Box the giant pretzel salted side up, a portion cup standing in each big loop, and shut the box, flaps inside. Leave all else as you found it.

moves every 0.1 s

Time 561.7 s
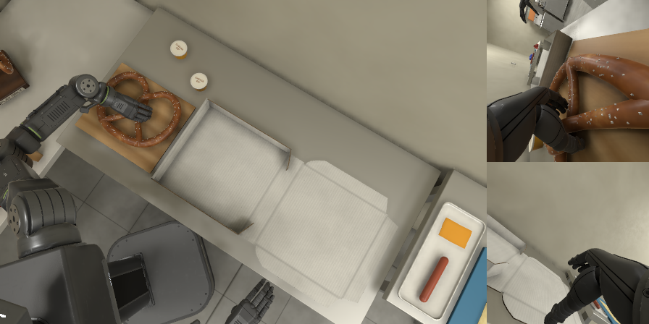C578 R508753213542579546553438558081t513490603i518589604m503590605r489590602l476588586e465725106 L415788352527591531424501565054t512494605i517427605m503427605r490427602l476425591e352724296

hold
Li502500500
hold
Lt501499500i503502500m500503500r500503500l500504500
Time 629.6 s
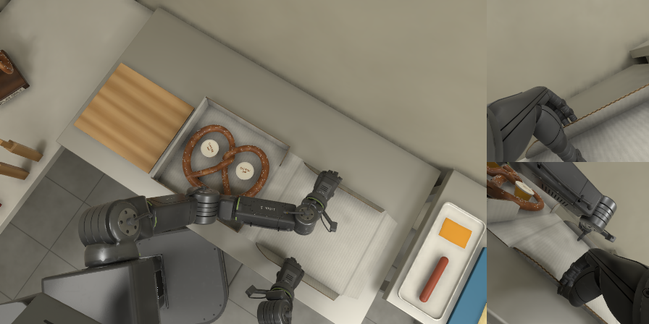C578 R534784228507599510552488585000t513528603i517538603m505540603r488538602l476541592e516724131 L575783292544585530464547420042t506515601i519460603m504461603r490461599l480459589e472756271

L501502503497501502500
L502504507492502505500
Rm500493496r504490494 L504506510487504508500
L504506510485505509500
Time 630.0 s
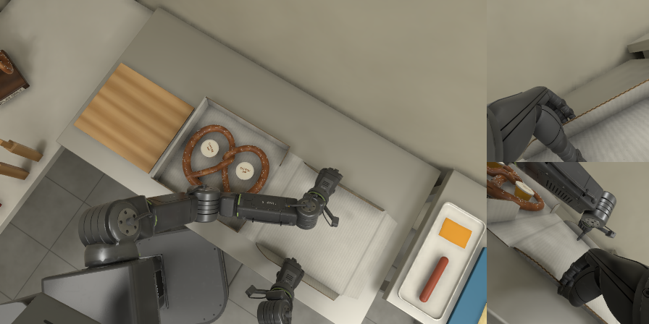C578 R534784228507599510552488585000t513528603i517538603m503540603r489538601l476541592e516724131 L576785294539590520459537417042t506515601i519460603m504461603r490461599l480459589e473755273

Rm500494497 L504506509484505510500e509490512
Rm501495498r502491495 L503506508483505510500e511488514
Rm501496498r501493495 L503506507483505511500e512486513
Rr502491495 L503506507483505511500
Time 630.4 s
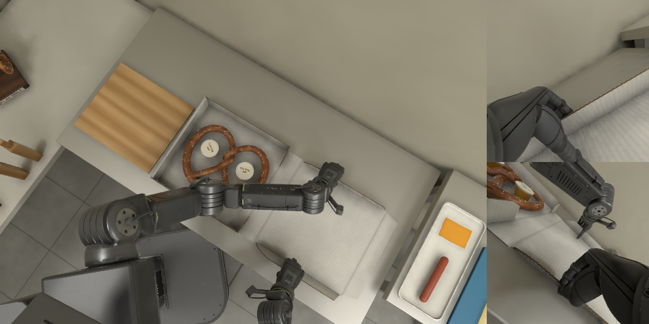C578 R534784228506599510552488585000t513528603i517538603m503540604r490538601l476541592e516724131 L577787296530595503451518414042t506515601i519460603m504461603r491462599l480459589e476751277

Rm501494497r502490494 L503506506484505510500r500501499
Rm501494497r502492495 L503506504485505509500
R502502502498501502500r502491494 L501506502488503506500
R502501506495501503500m500493496r501492495e509491515 L499507499493502504500
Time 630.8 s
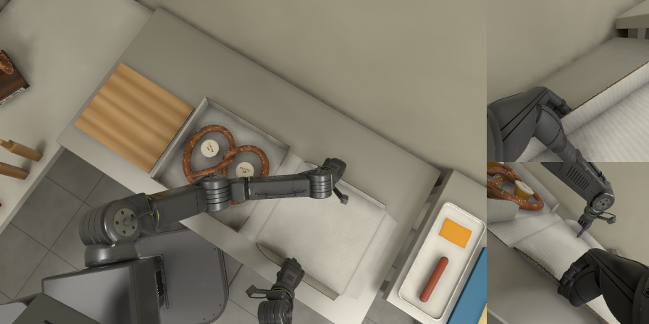C578 R534784228506599509552489584000t513528603i517538603m504541604r490539601l476541592e516724131 L578790297518597483446496416042t506515601i519460603m504462603r491463598l480459589e481747279

R504500510493501505500 L498507498
R505499512492501505500m501495497r501493496
R505500512493501504500m502497499r501494496
hold
